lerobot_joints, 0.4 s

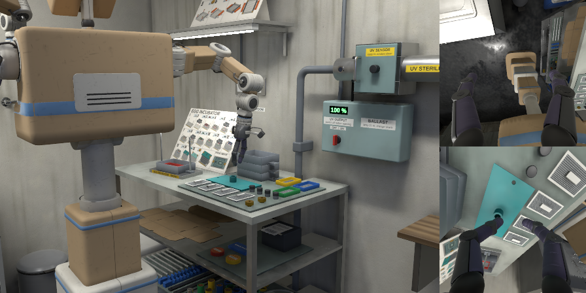R joints 106 62 106 117 70 -2 -27, 26 -555 113, 15 8 -99, -50 86 0, 33, tips 0 -25 146, 0 25 146. L joints 142 1 -129 82 -60 55 -102, 430 124 398, 0 0 -100, -1 -100 0, 126, tips 0 75 146, 0 -74 147. Torso joints 638. Base. Camera -1223 432 458, 80 -58 -18, -59 -81 -1
{"right_j1.pos": 106.0, "right_j2.pos": 62.0, "right_j3.pos": 105.5, "right_j4.pos": 116.7, "right_j5.pos": 69.7, "right_j6.pos": -2.2, "right_j7.pos": -27.0, "right_grip.pos": 26, "right_thumb_x.pos": 0.0, "right_thumb_y.pos": -25.1, "right_thumb_z.pos": 145.8, "right_index_x.pos": 0.0, "right_index_y.pos": 24.6, "right_index_z.pos": 146.4, "left_j1.pos": 141.8, "left_j2.pos": 1.2, "left_j3.pos": -129.2, "left_j4.pos": 82.5, "left_j5.pos": -59.8, "left_j6.pos": 54.6, "left_j7.pos": -102.3, "left_grip.pos": 100, "left_thumb_x.pos": 0.0, "left_thumb_y.pos": 74.5, "left_thumb_z.pos": 146.0, "left_index_x.pos": 0.0, "left_index_y.pos": -74.1, "left_index_z.pos": 146.5, "t1.pos": 638.0, "forward.pos": 0.0, "left.pos": 0.0, "turn_left.pos": 0.0}

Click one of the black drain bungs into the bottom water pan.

{"right_j1.pos": 103.7, "right_j2.pos": 79.5, "right_j3.pos": 110.6, "right_j4.pos": 102.6, "right_j5.pos": 66.1, "right_j6.pos": 1.2, "right_j7.pos": -34.1, "right_grip.pos": 27, "right_thumb_x.pos": 0.0, "right_thumb_y.pos": -25.5, "right_thumb_z.pos": 146.1, "right_index_x.pos": 0.0, "right_index_y.pos": 24.6, "right_index_z.pos": 146.5, "left_j1.pos": 141.7, "left_j2.pos": 1.1, "left_j3.pos": -129.4, "left_j4.pos": 82.2, "left_j5.pos": -59.8, "left_j6.pos": 54.8, "left_j7.pos": -102.5, "left_grip.pos": 100, "left_thumb_x.pos": 0.0, "left_thumb_y.pos": 74.5, "left_thumb_z.pos": 146.0, "left_index_x.pos": 0.0, "left_index_y.pos": -74.1, "left_index_z.pos": 146.5, "t1.pos": 637.7, "forward.pos": 0.0, "left.pos": 0.0, "turn_left.pos": 0.0}
